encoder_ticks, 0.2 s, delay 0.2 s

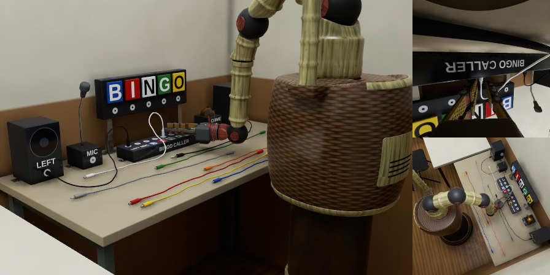R joints 8 62 58 54 141 84 2, 719 76 857, 86 50 -3, -51 86 -2, 20. Torso joints 393. Base. Camera -697 1089 1308, 73 -62 -27, -65 -76 0
2142,2758,2710,2663,3655,3006,2069,20,393,0,0,2048

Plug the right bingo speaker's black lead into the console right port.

2216,2621,2755,2764,3504,2907,1895,20,393,0,0,2048
